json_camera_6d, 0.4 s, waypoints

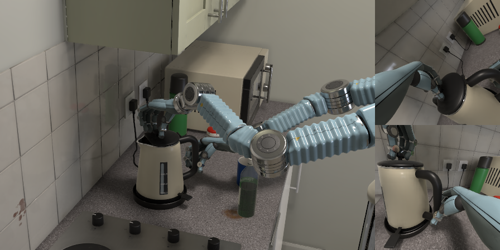R 27 139 1760, -45 89 -2, -68 -32 66, 34, tips 17 64 127, 25 114 127, 6 115 127, -11 116 122, -28 118 106. L -94 18 1645, -23 92 33, 61 40 -69, 29, tips 16 -67 127, 25 -112 127, 7 -113 127, -11 -114 122, -28 -117 106. Camera 943, 4 -91 -41
{"right": {"position": [0.027, 0.139, 1.760], "rotation": [-0.579, -0.311, -0.754, -0.681, -0.324, 0.656], "gripper": 0.034, "thumb": [0.017, 0.064, 0.127], "index": [0.025, 0.114, 0.127], "middle": [0.006, 0.115, 0.127], "ring": [-0.011, 0.116, 0.122], "little": [-0.028, 0.118, 0.106]}, "left": {"position": [-0.094, 0.018, 1.645], "rotation": [0.760, -0.046, 0.648, 0.609, 0.398, -0.686], "gripper": 0.029, "thumb": [0.016, -0.067, 0.127], "index": [0.025, -0.112, 0.127], "middle": [0.007, -0.113, 0.127], "ring": [-0.011, -0.114, 0.122], "little": [-0.028, -0.117, 0.106]}}

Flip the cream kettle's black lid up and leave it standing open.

{"right": {"position": [0.028, 0.139, 1.761], "rotation": [-0.579, -0.312, -0.753, -0.680, -0.326, 0.657], "gripper": 0.023, "thumb": [0.016, 0.069, 0.128], "index": [0.025, 0.108, 0.127], "middle": [0.006, 0.109, 0.127], "ring": [-0.011, 0.109, 0.122], "little": [-0.028, 0.112, 0.106]}, "left": {"position": [-0.094, 0.018, 1.645], "rotation": [0.760, -0.046, 0.648, 0.609, 0.398, -0.686], "gripper": 0.019, "thumb": [0.016, -0.070, 0.128], "index": [0.025, -0.108, 0.127], "middle": [0.007, -0.108, 0.127], "ring": [-0.011, -0.108, 0.122], "little": [-0.028, -0.111, 0.106]}}
